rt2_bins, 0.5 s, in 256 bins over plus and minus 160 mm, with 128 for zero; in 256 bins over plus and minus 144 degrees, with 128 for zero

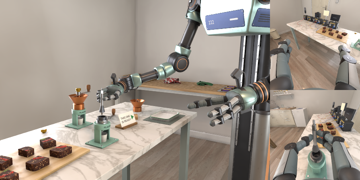R 615 -188 205, 74 65 -17, 66 -75 0, 7, tips 0 -13 145, 12 11 147, -12 11 147. L 491 341 260, 92 -26 -29, -28 -96 -2, 126, tips 0 75 145, 12 -74 147, -12 -74 147. Base. Camera 920 863 422, -40 -90 -16, -92 40 1

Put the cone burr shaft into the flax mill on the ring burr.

0 129 128 102 127 128 128 255 128 128 128 128 128 128 128 128 128 128 128 128 128 128 128 0 128 128 128 128 128 128 128 128 128 128 128 128
